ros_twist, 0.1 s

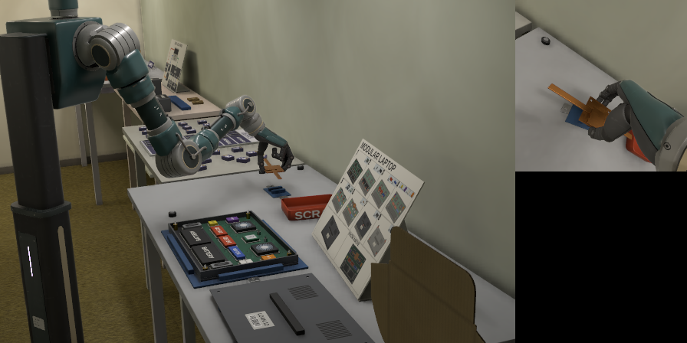R 578 -285 82, -1 1 -100, 74 -67 -1, 51, tips 15 8 124, 24 75 125, 6 75 125, -10 42 56, -22 41 51. Base. Camera -1215 -1527 704, 78 57 -28, 58 -81 -4

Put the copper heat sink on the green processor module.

twist: {linear: {x: -0.006, y: -0.002, z: 0.003}, angular: {x: 0.00, y: 0.00, z: 0.00}}
gripper: {position: 0.036}
thumb: {thumb_x: 0.000, thumb_y: 0.000, thumb_z: 0.000}
index: {index_x: 0.000, index_y: 0.000, index_z: 0.000}
middle: {middle_x: 0.000, middle_y: 0.000, middle_z: 0.000}
ring: {ring_x: 0.000, ring_y: 0.000, ring_z: 0.000}
little: {little_x: 0.000, little_y: 0.000, little_z: 0.000}
cmd_vel: {linear: {x: -0.156, y: -0.043}, angular: {z: 0.11}}
